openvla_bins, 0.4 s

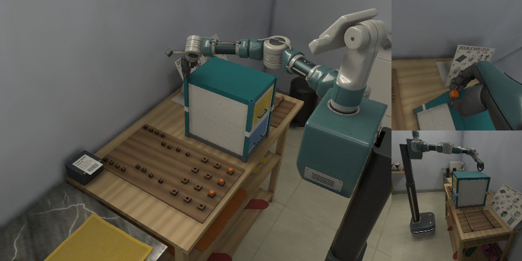R -41 -252 1646, -2 74 67, -18 -66 73, 13, tips 14 33 124, 24 59 126, 6 62 125, -10 42 58, -22 41 53. Base. Camera 2010, 0 -77 -64

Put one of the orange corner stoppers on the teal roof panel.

128 128 128 128 128 128 57 128 123 128 128 133 128 128 133 128 128 128 128 128 128 128 128 128 128
